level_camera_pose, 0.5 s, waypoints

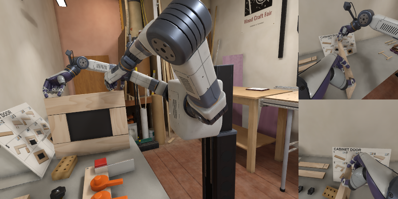R -452 69 693, 10 79 -61, -99 0 -16, 24, tips 17 20 124, 16 73 125, 6 44 73, -10 41 65, -21 39 58. L -169 65 730, -10 79 61, 99 0 16, 23, tips 15 -20 124, 15 -72 125, 6 -43 74, -9 -40 66, -21 -39 59. Base. Camera 386, -1 18 98, 100 8 0
R387517423510579439401500484024t500500500i500500500m500500500r500500500l500500500 L458516432490579561599500516023t500500500i500500500m500500500r500500500l500500500 B500500500

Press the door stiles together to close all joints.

R397514425510579439401500484031t499495500i499505500m500500502l500500501 L457518433490579561599499516027t499502500i499496500
